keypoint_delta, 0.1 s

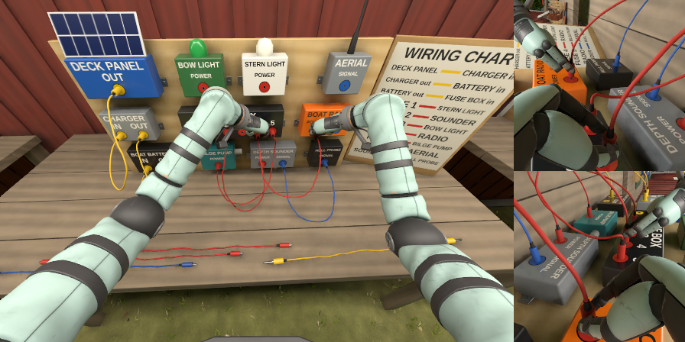R 191 335 519, 0 72 69, -100 -1 1, 3, tips 12 28 105, 14 48 106, 6 38 53. L 3 336 509, -2 79 62, -100 0 -4, 3, tips 13 -29 104, 13 -51 105, 6 -38 53. Base. Head 0 36. Camera 561, 0 70 72, 100 0 0

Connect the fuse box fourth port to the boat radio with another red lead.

R500500504497500501506501501t502522492i504478490m500500500 L499500504504500501495500501t500491497i501509497m500500500 B500500500 E499499
